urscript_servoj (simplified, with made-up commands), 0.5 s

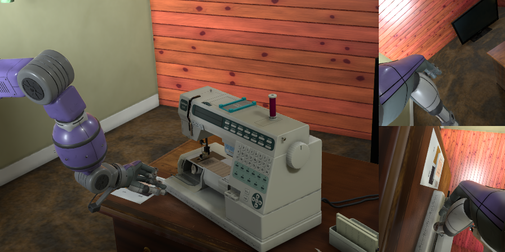R joints 20 106 -65 109 -73 -51 101, 358 -553 51, 60 -63 -50, 73 69 0, 7, tips 15 31 125, 15 63 125, 6 43 74, -10 40 66. L joints 160 17 -75 90 96 -107 75, 420 -16 528, 0 0 -100, -100 0 0, 96, tips 15 12 123, 21 -106 124, 4 -106 125, -13 -107 122. Torso joints 419. Camera -718 -1567 851, 71 59 -39, 62 -78 -7
right: servoj([0.3489, 1.8463, -1.1415, 1.8966, -1.2795, -0.8923, 1.7708])
right: rq_move(236)
right: set_thumb([0.015, 0.031, 0.125])
right: set_index([0.015, 0.063, 0.125])
right: set_middle([0.006, 0.043, 0.074])
right: set_ring([-0.010, 0.040, 0.066])
left: servoj([2.7930, 0.2969, -1.3096, 1.5739, 1.6758, -1.8611, 1.3062])
left: rq_move(0)
left: set_thumb([0.015, 0.012, 0.123])
left: set_index([0.021, -0.106, 0.124])
left: set_middle([0.004, -0.106, 0.125])
left: set_ring([-0.013, -0.107, 0.122])
set_torso([0.419])

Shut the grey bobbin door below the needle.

right: servoj([0.3549, 1.8263, -1.1117, 1.8686, -1.2916, -0.8478, 1.7828])
right: rq_move(248)
right: set_thumb([0.015, 0.036, 0.125])
right: set_index([0.015, 0.059, 0.125])
right: set_middle([0.006, 0.044, 0.073])
left: servoj([2.7928, 0.2963, -1.3098, 1.5731, 1.6756, -1.8610, 1.3058])
